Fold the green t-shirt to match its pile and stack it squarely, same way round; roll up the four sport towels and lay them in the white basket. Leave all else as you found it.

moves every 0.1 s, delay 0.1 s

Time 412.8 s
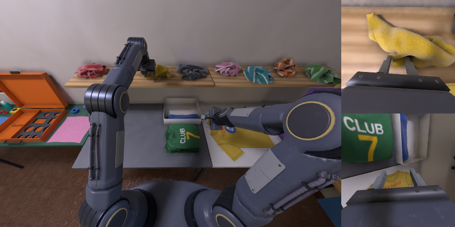C548 R553643361489581557500443582066e558538274 L463598416504588547599500490039e452557310 E500548

hold
hold
hold
L499501499500500500494
L499502499
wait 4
L499502499499500501495
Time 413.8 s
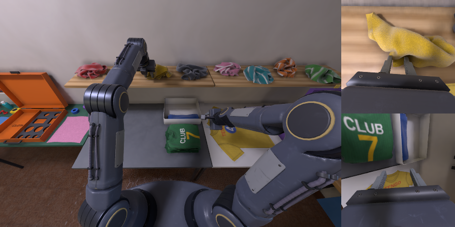C548 R553643361489581557500443582066e558538274 L463599416505588547599500490033e452557310 E500548

hold
L499502499500500500497
hold
L499502499500500500497
hold
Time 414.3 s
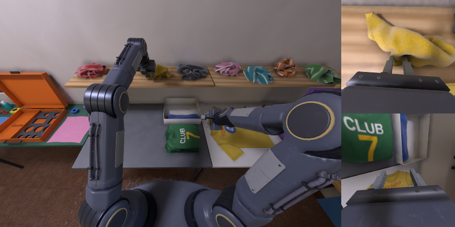C548 R553643361489581557500443582066e558538274 L463599416505588547599500489023e452557310 E500548

L498502499500500501497
hold
L498502499499500501496
hold
hold
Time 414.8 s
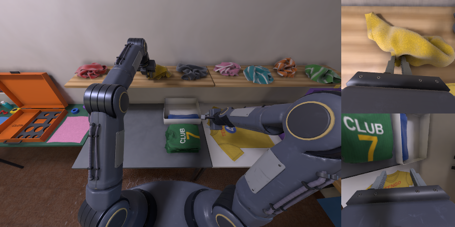C548 R553643361489581557500443582066e558538274 L463599416505588547599500489017e452557311 E500548

hold
L498502499500500500494
hold
hold
hold
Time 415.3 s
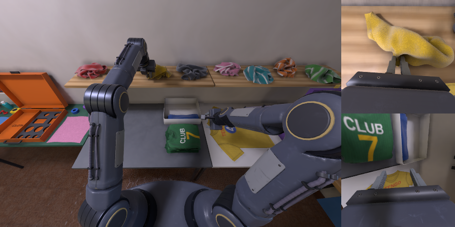C548 R553643361489581557500443582066e558538274 L463599416505588547599500489013e452557310 E500548

L498502499500499500496
hold
hold
L499501500499500501500
L499502499499500501495
